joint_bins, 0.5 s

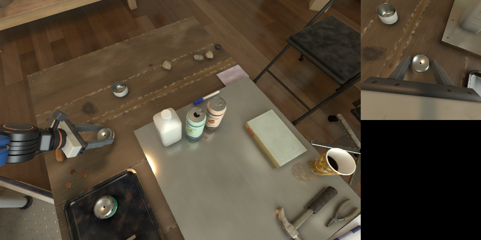R joints -92 16 131 93 -19 115, 340 571 5, 30 50 -81, 86 -52 0, 68. Camera 702 411 652, -12 42 -90, 96 28 0

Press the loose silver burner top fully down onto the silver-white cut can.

121 138 78 227 98 48 121
